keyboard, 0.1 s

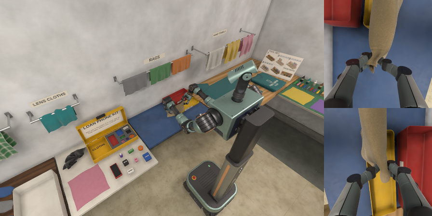R 199 1190 1323, -34 94 5, -55 -24 80, 3, tips 0 -3 145, 12 12 150, -12 23 145. L 34 1191 1201, 5 94 35, 63 24 -74, 5, tips 0 6 144, 12 -10 150, -12 -23 144. Base. Camera 2072, -2 69 73, 100 3 0

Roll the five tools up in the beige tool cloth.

R> x3 L> x5 B 1 -2 0.0
